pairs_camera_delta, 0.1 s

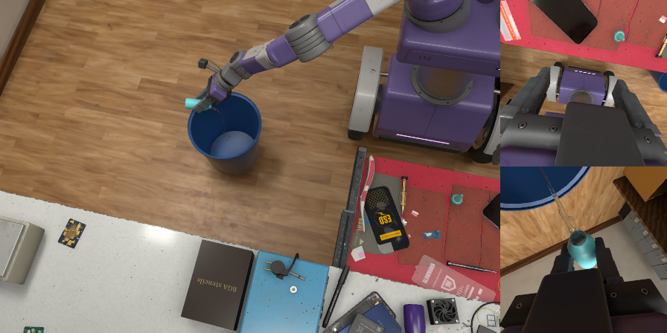R -169 -207 1518, -66 46 59, -5 76 -64, 34. L 544 -10 906, 9 34 93, -97 -19 17, 94. Camera 1762, -9 -34 -93

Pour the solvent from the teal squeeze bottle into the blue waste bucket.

R: position x=-1 y=+0 z=-1 rotation rx=+2.9 ry=-6.8 rz=-1.5 grip=-2 | L: position x=+0 y=+0 z=+0
